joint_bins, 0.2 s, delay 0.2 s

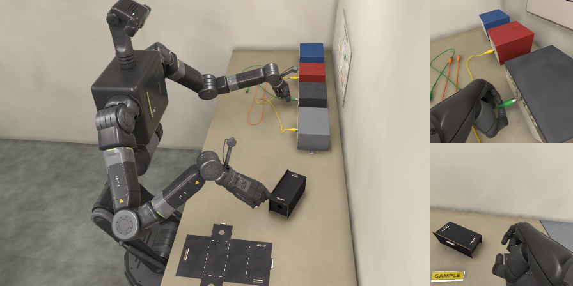R joints 20 46 -6 120 44 -82 55, 470 -288 173, 14 40 -91, 94 -34 0, 12, tips 17 28 106, 18 66 107, 6 44 74, -10 40 66, -22 39 60. L joints 31 30 -2 71 4 -81 91, 556 509 22, 39 -18 -90, 1 -98 21, 0, tips 17 -37 106, 18 -58 108, 7 -44 74, -10 -40 66, -22 -39 60. Torso joints 373. Base. Camera 559 -1169 1112, -18 76 -63, 98 18 -7

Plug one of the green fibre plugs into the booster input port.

128 128 128 128 128 128 128 31 128 128 128 128 128 128 128 128 128 128 128 128 128 128 128 128 128 128 128 128 128 128 0 129 123 124 129 132 124 128 128 127 128 128 126 129 128 127 128 128 128 128
